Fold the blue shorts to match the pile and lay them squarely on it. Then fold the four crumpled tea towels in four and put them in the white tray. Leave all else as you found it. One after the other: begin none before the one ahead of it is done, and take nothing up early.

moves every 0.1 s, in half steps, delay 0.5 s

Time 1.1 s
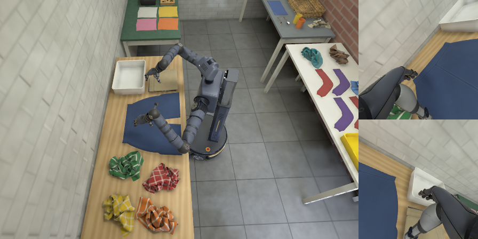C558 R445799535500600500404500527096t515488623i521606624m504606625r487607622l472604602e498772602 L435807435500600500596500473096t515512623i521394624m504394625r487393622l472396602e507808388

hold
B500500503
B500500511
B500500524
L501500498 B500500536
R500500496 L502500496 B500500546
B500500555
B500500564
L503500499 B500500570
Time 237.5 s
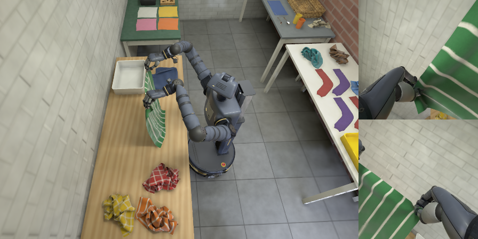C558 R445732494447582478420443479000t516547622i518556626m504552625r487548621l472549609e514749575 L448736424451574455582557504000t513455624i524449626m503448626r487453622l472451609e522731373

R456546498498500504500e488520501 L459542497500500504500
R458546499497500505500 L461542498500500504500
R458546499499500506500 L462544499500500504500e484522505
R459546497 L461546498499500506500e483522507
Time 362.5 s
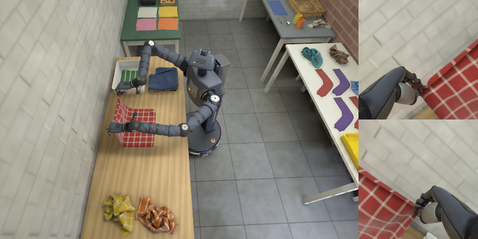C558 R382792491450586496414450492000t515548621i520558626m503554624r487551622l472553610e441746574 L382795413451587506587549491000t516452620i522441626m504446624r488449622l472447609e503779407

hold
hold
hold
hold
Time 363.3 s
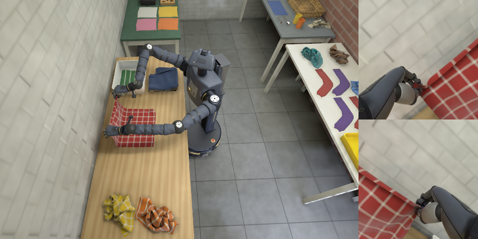C558 R376800491450586495414450492000t515548621i520558626m503554624r487551622l472553610e438750572 L375803413451587505586550491000t516452620i522441626m504446624r488449622l472447609e498782413

hold
hold
hold
hold
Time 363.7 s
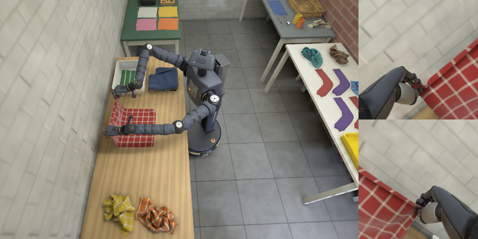C558 R375800491450586495414450492000t515548621i520558626m503554624r487551622l472553610e438750572 L375803413451587505586550491000t516452620i522441626m504446624r488449622l472447609e498782413

hold
R514502503 L513502502
R529506505 L528504503499498502500
R543510508498498499500 L543506504
R553516511e504496515 L555512505500498500500
R557522511500498500500e504494509 L560518505502498501500e560486447
R557526506 L558522504501498503500e554490453
R555530503501500503500 L555526501501498503500
R553534502500500504500 L552530499500500504500
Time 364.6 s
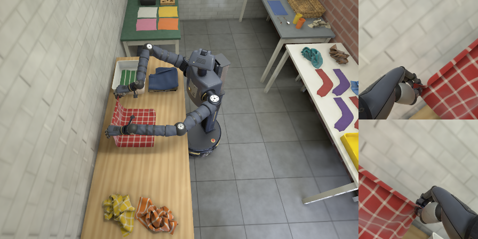C558 R381801492450586495414450492000t515548621i520558626m503554624r487551622l472553610e439750574 L380804414450586504586550492000t516452620i522441626m504446624r488449622l472447609e504782407

R551538501500500504500 L549536500500500504500
R549540500500500504500 L547540499500500504500
R547542499500500504500e492512471 L544542497502500505500
R547542499500500504500e491514469 L543542499
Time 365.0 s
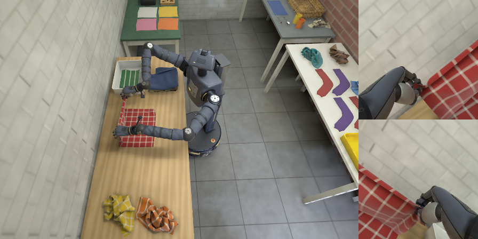C558 R393806494449586494415449491000t515548621i520558626m503554624r487551622l472553610e439750575 L392808415448586504585552493000t516452620i522441626m504446624r488449622l472447609e516781396

R547544499500500504500e490522466 L543542499500500504500
R547544501500500504500e491524464 L544542497500500504500
R547542501500500504500e493524461 L546542498502500505500
R547542499499500506500e493528456 L545538500502500505500
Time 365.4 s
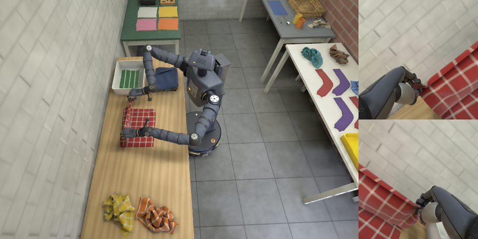C558 R403815494446584494417445491000t515548621i520558626m503554624r487551622l472553610e437753571 L402817415445583504583555493000t516452620i522441626m504446624r488449622l472447609e526788391

R547542499499500506500e494532454 L545540500500500504500
R547542501500500504500e495536455 L543540499499500506500
R547542501500500504500e496540453 L543540499501500507500
R547544501499500506500e498544450 L545538500501502507500
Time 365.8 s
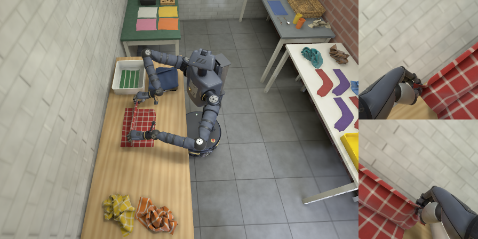C558 R413824494443582493419443491000t515548621i520558626m503554624r487551622l472553610e435758563 L412825415442581504581558494000t516452620i522441626m504446624r488449622l472447609e536797388

R547544499499500506500e503544445 L545538500
R550544498500500504500e517512421 L546540498500500504500
R552540499500500504500e539478390 L545538500501500507500
R549534500499502506500e556472378 L547538499501500507500
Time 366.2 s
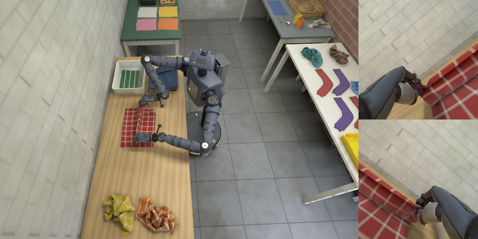C558 R423833494440579493421439491000t515548621i520558626m503554624r487551622l472553610e434765553 L421834415438579505578562494000t516452620i522441626m504446624r488449622l472447609e546807387

R540528500499502506500e551486402 L540532500502500505500
R529520501e539496435 L529522501
R514510503502500501500e521496468 L513510500499500502500
Re507498490
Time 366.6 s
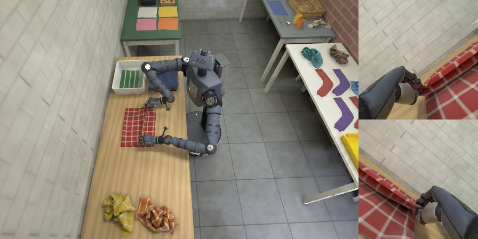C558 R435843493436576492424435492000t515548621i520558626m503554624r487551622l472553610e438768536 L432843415435575505575566494000t516452620i522441626m504446624r488449622l472447609e557815389

hold
hold
hold
hold
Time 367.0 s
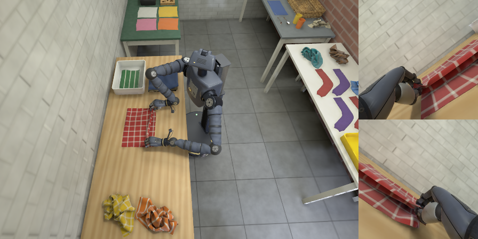C558 R440846494434574492426433492000t515548621i520558626m503554624r487551622l472553610e447766521 L437847415433574505574567494000t516452620i522441626m504446624r488449622l472447609e564821391

Rt503517491i500484494m501496498r500502500l500502500 Lt502485493i498516494m500504498r499498500l500498500
R502500501t501500498i500496497m501505500r500510500l500508500 L502500501t501501500i498505498m500494500r499491501l499490501
R502500501498498499500t500480503i500510500m501514501r500516500l499517500 Lt499521504i499491500m500484501r499480501l499483501
R504500502499496497500t499473503i499515500m500517501r500517500l500520500 L504500500t499528504i499487499m500486500r501483500l500482500
R504500502t500471503i500517500m500516501e494504508 Lt500528503i500485500m500485501r501490499l501490499
R504500500501498498500t500486501i500509500m500508501r500509500l501508499e494506508 L504500502t500514501i500492500m500493501r501494499l501493499
R503500499501496498500t500496500i500502500m500502500e493504510 L504500502t500504500m500496500
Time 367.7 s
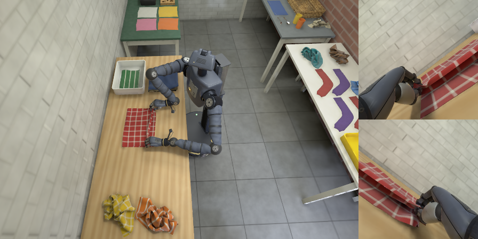C558 R440846493434575493426433492000t516548621i521558626m504555624r487552622l472553609e447766521 L437847415433574505574567494000t516452620i522441626m504446624r487448622l472446609e564821391

R502500501 Lm500499500
R504500502501498498500 L504498502
R504500502501498498500 L504500502t500499500l500499500
Re494502508 L504500500
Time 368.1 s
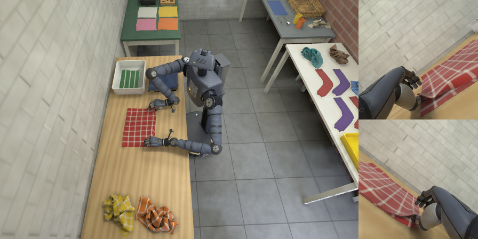C558 R441846494435576491425434490040t515519624i521574625m504574625r487571622l472574609e446767522 L438847415433574505574567494038t515480624i521427625m504428625r488430622l472428609e565821391

R502500501498498499500
hold
R500500500
hold
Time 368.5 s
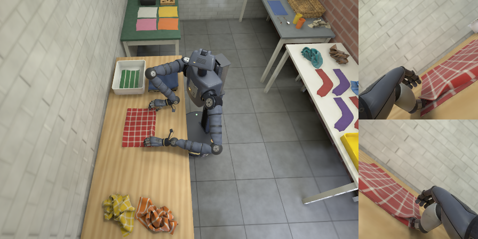C558 R442847494436576490425435488038t515520624i521573625m504573625r487574622l472575609e445767523 L438847415433574505574567494038t515480624i521427626m504427625r488427622l472425609e566821391

hold
R510498503503500495500 L511500496499498497500
R521496506503498490500e490500515 L521498490500498496500
R530490511504498484500e479500534 L532494485499496493500
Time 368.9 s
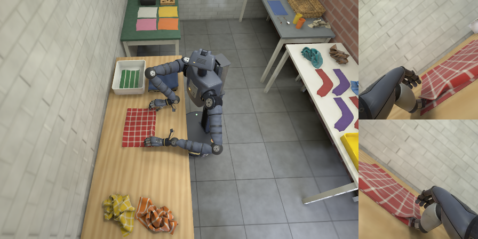C558 R442847494437577489424436488038t515520624i521573625m504573625r487574622l472575609e445767524 L439847415433574505574567494038t515479624i521427626m504427625r488427622l472424609e566821391

R530486511505498476500t500496500i500504500m500504500r500504500l500504500e475498550 L538490481501494489500t500504500i500496500m500496500r500495500l500496500
R519480507505498471500t500493500i500507500m500507500r500507500l500506500e471484568 L535484479501492485500t500507500i500493500m500493500r500492500l500493500
R504470504505496471500i500507500e478468576 L529476478500488482500
R495460502505496471500l500504500e486448582 L521468479499486479500
R494452499505496471500 L518462482500484478500
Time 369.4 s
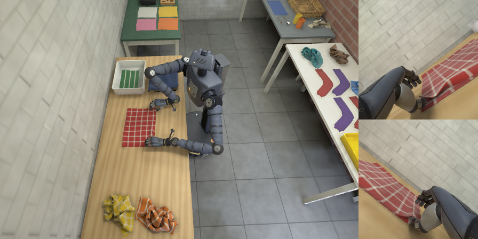C558 R445846494441580490421440487038t515520624i521573625m504573625r487574622l472575609e443767527 L442847413435575505575566495038t515479624i521427626m504427625r488427622l472424609e569818390

R492450498505496471500 L514458485500484478500
R491454500505496471500t500497500i500503500m500504500r500503500l500504500 L513458488502484479500t500503500i500497500m500497500r500497500l500497500
R487460498504486478500t500488500i500512500m500512500r500512500l500511499 L511460496503484481500t500512500i500489500m500488500r500489500l500489498
R484466496504476487500t500487500i500513500m500513500r500513500l500512498 L511464501503484486500t500514500i500487500m500487500r500487500l500488498
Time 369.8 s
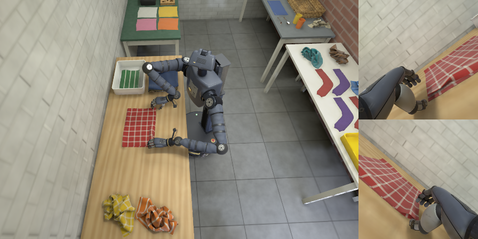C558 R449841496458591493411458483051t515514624i521579625m504579625r487580622l472581609e438761543 L449843409443582500582557501050t515485624i521420626m504421625r488420622l472418609e573806386

R479470494504472491500 L508468502502484487500
R473474491504472493500e510484565 L508468502504484488500t500505500l500497499
R466476488504472493500 L505470503504484487500
R460476487503472495500 L505472503504484488500m500499500
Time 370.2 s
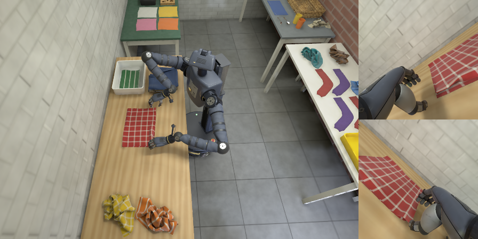C558 R447831496480598496405479476059t515510624i521584626m504584625r487584622l472587609e438752561 L453834406459591495590541513058t515489624i521416626m504416625r488416622l472413609e571800384

R454478484503472495500 L504474506504484488500
R453482483503474495500 L504476506504484488500
R453486481503476495500 L503478508503486490500
R453488481503478495500e503502517 L504480506503488490500
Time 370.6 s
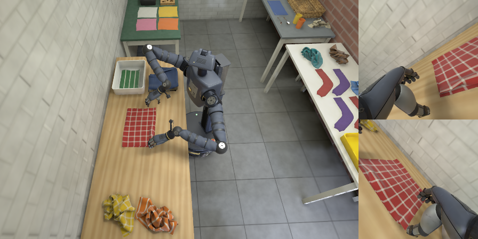C558 R443826494486599495410485458078t515500624i521593626m504593625r487594622l472595607e439749575 L455828406467594493591534524079t515500624i521407626m504407625r488406622l472406607e567798384

R453490481503478495500e502500510 L503482508503488490500
R453490483502480496500e500504504 L500482509502488492500
R460494487501484498500e497506501 L498486508501492494500
R471496490499490497500 L499490506501494494500
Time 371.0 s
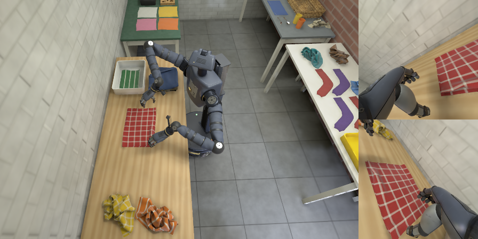C558 R432821490492600496421491439079t515500624i521594626m504593625r487594622l472595607e440750583 L456822407477597492590525536079t515500625i521407626m504406625r488406622l472405607e561798383

R487498496499494497500
R496500498500498500500 L501498503
hold
hold
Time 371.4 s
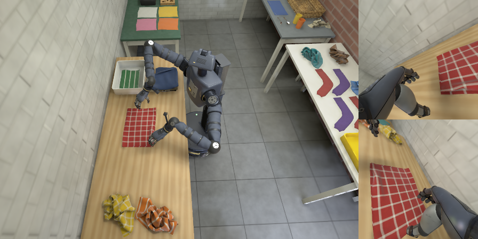C558 R424819486495600497430494429079t515500624i521594626m504593625r487594622l472595607e440751584 L457819409482598492588519544079t515500625i521407626m504406625r488406622l472405607e554797384

B500500501
B500500511
B500500528
R502498496 L502500496 B500500546
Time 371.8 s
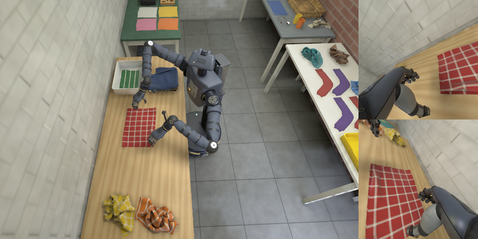C558 R421819485496600497433495426079t515500624i521594626m504593625r487594622l472595607e440751584 L457818409485599492588517545079t515500625i521407626m504406625r488406622l472405607e553797384

B500500555
L504500496 B500500554
B500500543
L498500504 B500500525
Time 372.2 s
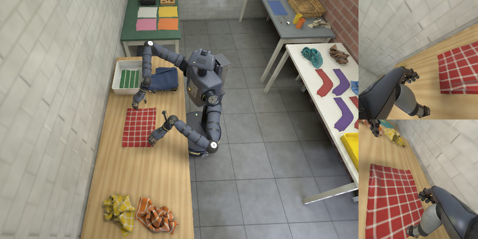C558 R422819481497600496435495424079t515500624i521594626m504593625r487594622l472595607e438751580 L461818407485599491586517548079t515500625i521407626m504406625r488406622l472405607e558797384

R498500504
R497502505 L496500504
hold
R500500500
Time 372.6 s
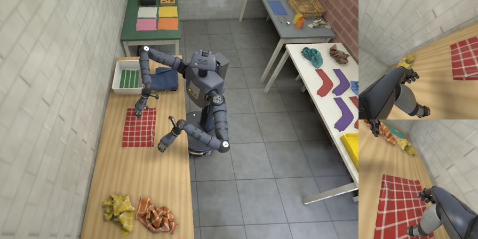C558 R430819462497600496446495416079t515500624i521594626m504593625r487594622l472595607e431751561 L479818394486599490578517560079t515500625i521407626m504406625r488406622l472405607e579796386

hold
hold
hold
R491500500500498500500t500497500i500504500m500504500r500504500l500503499 L490500515500498500500t500504500i500496500m500496500r500496500l500496498
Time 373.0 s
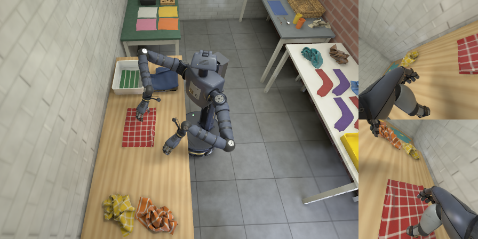C558 R431819460497600496449495414079t515500624i521594626m504593625r487594622l472595607e430751560 L481818392487599489577517562079t515500625i521407626m504406625r488406622l472405607e581797386

R480500499500494500500t500496500m500505500l500503498 L479500534502494501500
R465500498501490498500 L464500554503490499500
R456502498499488497500i500501500 L455502567503486499500
R453502497499488497500 L452502574503486499500
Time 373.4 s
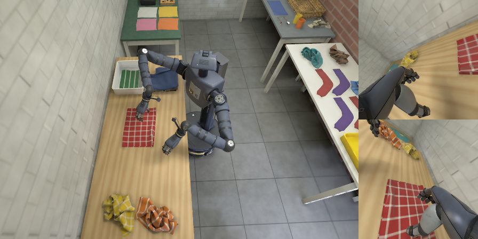C558 R431819460497600496448495414079t515500624i521594626m504593625r487594622l472595607e430751560 L481818392487599489577517562079t515500625i521407626m504406625r488406622l472405607e581797386

R454504497501486498500 L454502575503486499500
R454502497501486498500 L455504573504484500500e400502526
R454504497498486499500 L453506573504484500500e401500533
R454508497498484499500 L452508574504484500500e407488534
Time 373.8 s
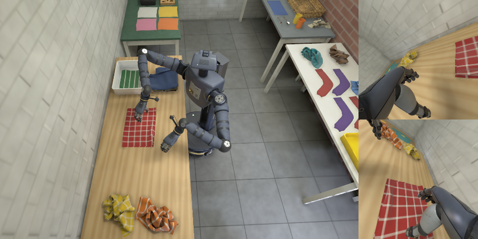C558 R426819459498600496453496412087t515496624i521598625m504598625r487598622l473595607e429754561 L476818401487599490573516566087t515504625i521402626m504402625r488402622l473403606e567799387

R456510498501484498500 L454510575504482500500e410468538
R456508498501484498500 L455510573504480500500e417448537
R457512496501482498500 L455512573504480500500e421442541
R456516498499480497500 L454516571504480500500e424442549
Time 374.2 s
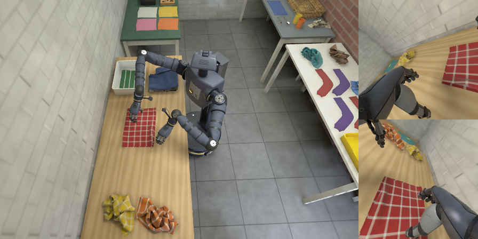C558 R415820458500600496463496407087t515496624i521598625m504598625r487598622l473595607e428758562 L465819418488599492564514575087t515504625i521402626m504402625r488402622l473403606e545800392

R454518497499478497500 L454518571504478500500e424442558
R454522497501476498500 L456524570507476499500
R457526496502474496500 L457528568507472499500
R462532495502474496500 L462534559509470500500
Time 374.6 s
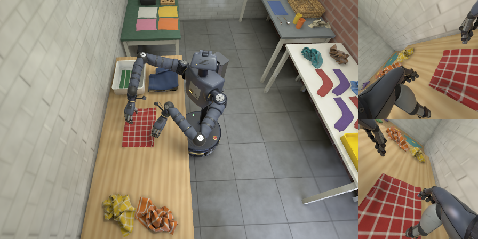C558 R406822458502600497475498403087t515496624i521598625m504598625r487598622l473595607e426764560 L454821434490599493553511584087t515504625i521402626m504402625r488402622l473403606e527791400

R470538496501472498500 L469538549508470502500
R479540498499470497500 L479542532506470501500e466468546
R487546498500472496500 L488548521506470501500
R496562500501484498500 L495558506504480500500
